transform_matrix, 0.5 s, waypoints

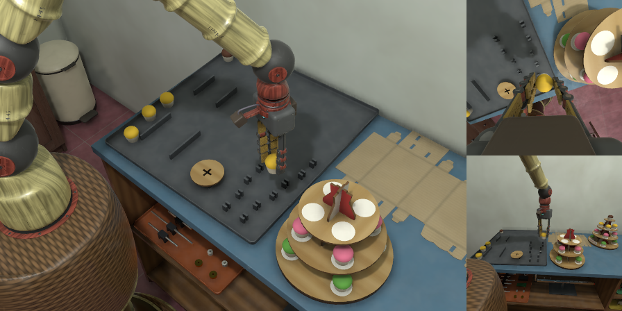R 465 -318 991, 0 0 -100, -33 -94 0, 39. Base. Camera -144 -846 1899, 45 50 -74, 68 -73 -7
matrix: 0.944 -0.331 0.002 0.465 -0.331 -0.944 0.003 -0.318 0.001 -0.004 -1.000 0.991; gripper: 0.039
base: 0.000 0.000 0.000

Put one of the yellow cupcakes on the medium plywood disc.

matrix: 0.903 -0.430 0.000 0.431 -0.430 -0.903 -0.003 -0.430 0.001 0.003 -1.000 1.042
